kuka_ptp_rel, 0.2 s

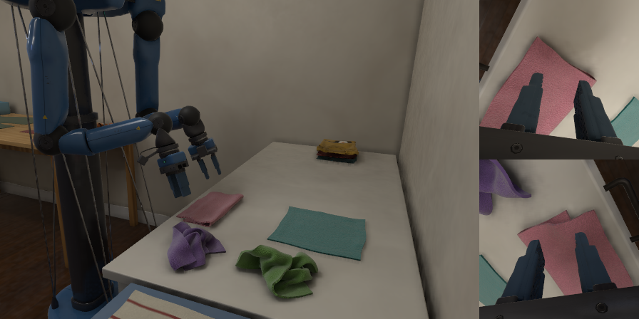R joints -29 -13 118 -15 -88 -39, 399 -106 889, 37 -9 -92, -84 40 -37, 36. L joints -28 -12 117 -14 -87 -41, 408 105 890, 38 8 -92, 85 38 38, 36. Torso joints 748. Base. Camera 905 -971 1287, -33 90 -28, 94 35 2

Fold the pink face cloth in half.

R: PTP_REL {A1 0.10, A2 1.38, A3 -1.59, A4 0.72, A5 -2.26, A6 6.73}
L: PTP_REL {A1 0.35, A2 1.33, A3 -1.76, A4 0.72, A5 -1.96, A6 6.72}
